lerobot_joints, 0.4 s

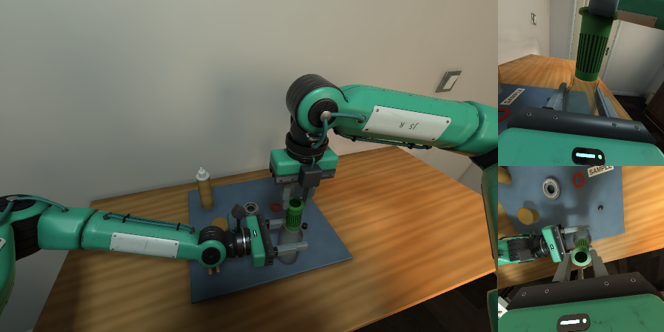R joints 104 45 -80 127 -70 100 -96, 417 -163 219, 0 -1 -100, 0 -100 1, 37. L joints 81 21 -110 115 99 17 153, 415 -183 101, 0 -100 -2, -100 0 -1, 57. Torso joints 616. Camera 141 -16 532, 79 -14 -60, -17 -99 0
{"right_j1.pos": 103.6, "right_j2.pos": 45.1, "right_j3.pos": -79.6, "right_j4.pos": 126.6, "right_j5.pos": -70.2, "right_j6.pos": 100.4, "right_j7.pos": -95.9, "right_grip.pos": 34, "left_j1.pos": 80.8, "left_j2.pos": 21.3, "left_j3.pos": -109.6, "left_j4.pos": 115.2, "left_j5.pos": 99.2, "left_j6.pos": 17.3, "left_j7.pos": 153.3, "left_grip.pos": 52, "t1.pos": 615.8}

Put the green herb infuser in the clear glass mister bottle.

{"right_j1.pos": 103.1, "right_j2.pos": 45.1, "right_j3.pos": -79.9, "right_j4.pos": 126.7, "right_j5.pos": -70.7, "right_j6.pos": 100.1, "right_j7.pos": -95.9, "right_grip.pos": 29, "left_j1.pos": 80.7, "left_j2.pos": 21.2, "left_j3.pos": -109.7, "left_j4.pos": 115.1, "left_j5.pos": 99.2, "left_j6.pos": 17.2, "left_j7.pos": 153.2, "left_grip.pos": 44, "t1.pos": 615.7}
